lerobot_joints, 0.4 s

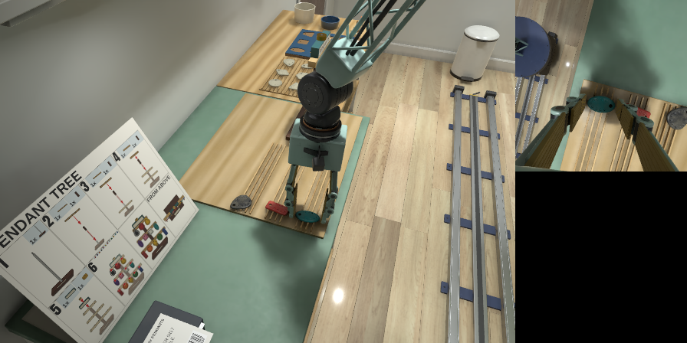R joints 2 43 111 10 28 60, 740 7 895, -3 8 -100, 94 33 0, 68. Torso joints 160. Base. Camera 479 644 1656, 40 -61 -68, -84 -55 0
{"j1.pos": 1.6, "j2.pos": 42.7, "j3.pos": 111.3, "j4.pos": 10.0, "j5.pos": 28.1, "j6.pos": 60.2, "grip.pos": 39, "t1.pos": 159.6, "forward.pos": 0.0, "left.pos": 0.0, "turn_left.pos": 0.0}

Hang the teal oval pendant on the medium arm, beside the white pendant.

{"j1.pos": 1.6, "j2.pos": 43.1, "j3.pos": 111.5, "j4.pos": 10.1, "j5.pos": 27.5, "j6.pos": 60.0, "grip.pos": 39, "t1.pos": 159.6, "forward.pos": 0.0, "left.pos": -0.1, "turn_left.pos": 0.0}
